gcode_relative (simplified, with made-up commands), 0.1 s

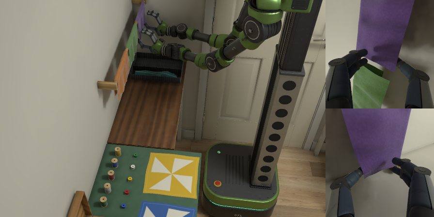R 682 -414 319, 84 -13 53, -52 8 85, 55, tips 0 -37 146, 12 36 146, -12 36 147. L 683 -220 310, 83 -17 53, 52 -11 -85, 55, tips 0 36 145, 12 -35 146, -12 -35 146. Base. Camera 297 1669 1506, 10 -73 -68, -99 -14 0

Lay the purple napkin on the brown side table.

T1 G91 G1 X0.5 Y0.0 Z-1.2 A0.0 B0.0 C0.0 S45.8
T1 M100 (thumb) 0.0 2.6 0.0
T1 M100 (index) 0.0 -2.5 0.0
T1 M100 (middle) 0.0 -2.6 0.0
T2 G91 G1 X0.1 Y-0.2 Z-1.1 A0.0 B0.0 C0.0 S45.3
T2 M100 (thumb) 0.0 -2.6 0.0
T2 M100 (index) 0.0 2.7 0.0
T2 M100 (middle) 0.0 2.7 0.0
